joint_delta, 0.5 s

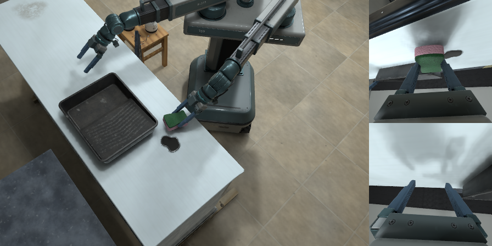R joints 56 38 58 0 -42 0, 425 -732 855, 41 -62 -67, 83 55 0, 80. L joints -30 83 117 27 -52 -39, 655 -278 846, 35 -62 -70, 86 50 -1, 51. Torso joints 525. Camera 1248 -258 1921, -47 1 -88, -9 99 6

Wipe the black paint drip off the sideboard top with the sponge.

R500500500499500501500 L498544544428431543498
